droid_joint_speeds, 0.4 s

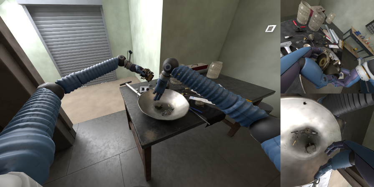R joints 84 10 -63 93 -99 94 67, 736 193 159, 58 39 -72, -80 7 -60, 78, tips 15 -5 142, 24 88 142, 6 88 142, -9 32 70. L joints 94 61 -77 88 139 -65 42, 763 292 276, -45 -85 -26, -83 30 47, 76, tips 11 -11 142, 22 -102 142, 8 -102 141, -11 -98 138. Torso joints 237. Camera 147 44 537, 75 38 -54, 42 -91 -6

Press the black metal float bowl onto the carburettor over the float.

[0.23, -0.07, -0.27, -0.44, 0.63, 0.06, 0.22, 0.33, 0.000, 0.000, 0.000, 0.000, 0.000, 0.000, 0.000, 0.000, 0.000, 0.000, 0.000, 0.000, -0.12, -0.01, 0.11, -0.04, 0.16, 0.04, -0.36, 0.48, 0.000, 0.000, 0.000, 0.000, 0.000, 0.000, 0.000, 0.000, 0.000, 0.000, 0.007, 0.000, 0.001]
